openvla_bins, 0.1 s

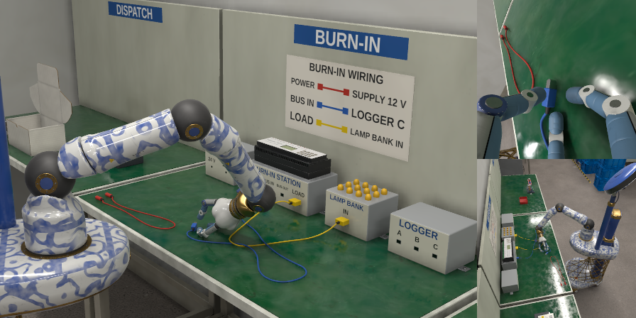R -96 185 1894, -62 34 71, 39 91 -9, 28, tips 0 -22 147, 19 11 146, -19 11 146. Base. Camera 1572, 0 -95 -30

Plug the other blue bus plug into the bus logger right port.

131 128 126 128 128 128 51 128 128 128 128 128 128 128 128 128 128 128 128
